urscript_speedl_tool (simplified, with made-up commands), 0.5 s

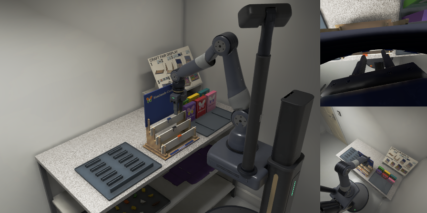R 86 817 1498, 0 100 0, 56 0 83, 46. Base. Camera 1821, -1 46 89, 100 2 0

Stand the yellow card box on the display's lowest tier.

speedl(in_tool([-0.041, 0.186, -0.022, 0.00, 0.00, -0.72]), a=5)
rq_move(149)
set_base([0.000, 0.000, 0.000])
